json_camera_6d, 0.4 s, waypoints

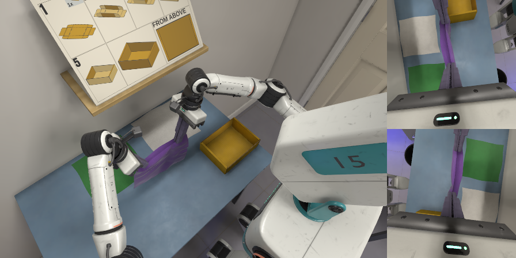R -57 37 868, -27 70 66, -65 -64 41, 2. L -174 120 808, 24 33 92, 65 65 -40, 2. Base. Camera 969, 2 -54 -84
{"right": {"position": [-0.057, 0.037, 0.868], "rotation": [-0.707, 0.321, -0.630, -0.653, -0.637, 0.409], "gripper": 0.002}, "left": {"position": [-0.174, 0.120, 0.808], "rotation": [0.721, -0.690, 0.060, 0.652, 0.646, -0.397], "gripper": 0.002}, "base": [0.000, 0.000, 0.000]}

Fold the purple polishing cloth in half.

{"right": {"position": [-0.059, 0.031, 0.863], "rotation": [-0.705, 0.323, -0.632, -0.655, -0.638, 0.405], "gripper": 0.001}, "left": {"position": [-0.176, 0.113, 0.800], "rotation": [0.717, -0.694, 0.066, 0.657, 0.641, -0.396], "gripper": 0.000}, "base": [-0.001, 0.000, 0.000]}
